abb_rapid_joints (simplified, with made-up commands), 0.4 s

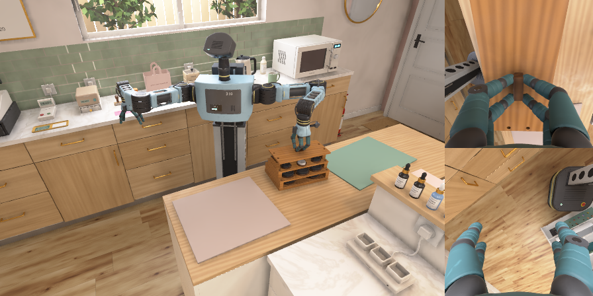R joints 98 26 85 116 83 88 -52, 78 -591 181, 0 0 -100, 0 100 0, 112, tips 19 -66 131, 19 66 131, -19 66 131, -19 -66 131. L joints 88 110 -82 133 -85 95 48, 292 410 184, -1 0 -100, 91 42 -1, 9, tips 19 12 130, 19 -14 131, -19 -14 131, -19 12 130. Torso joints 686. Base. Camera 1459 231 916, -83 -15 -54, -16 99 -4
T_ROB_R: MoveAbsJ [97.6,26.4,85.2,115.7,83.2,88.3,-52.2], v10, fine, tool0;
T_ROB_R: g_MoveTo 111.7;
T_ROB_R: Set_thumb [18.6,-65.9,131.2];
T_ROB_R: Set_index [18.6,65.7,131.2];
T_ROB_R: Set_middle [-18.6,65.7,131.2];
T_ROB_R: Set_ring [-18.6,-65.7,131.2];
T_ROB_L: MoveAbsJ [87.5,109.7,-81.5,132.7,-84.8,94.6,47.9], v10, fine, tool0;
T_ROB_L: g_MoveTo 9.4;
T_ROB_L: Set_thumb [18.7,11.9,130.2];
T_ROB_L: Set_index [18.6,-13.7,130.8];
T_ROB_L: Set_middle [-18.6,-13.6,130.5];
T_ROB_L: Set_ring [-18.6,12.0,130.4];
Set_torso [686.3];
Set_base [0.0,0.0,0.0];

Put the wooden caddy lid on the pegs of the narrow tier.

T_ROB_L: MoveAbsJ [86.8,109.5,-82.4,132.8,-85.6,93.3,48.7], v20, fine, tool0;
T_ROB_L: g_MoveTo 0.0;
T_ROB_L: Set_thumb [18.7,-7.1,120.3];
T_ROB_L: Set_index [18.6,18.2,112.0];
T_ROB_L: Set_middle [-18.6,17.1,111.8];
T_ROB_L: Set_ring [-18.6,-17.9,111.5];
Set_base [0.0,0.1,0.0];
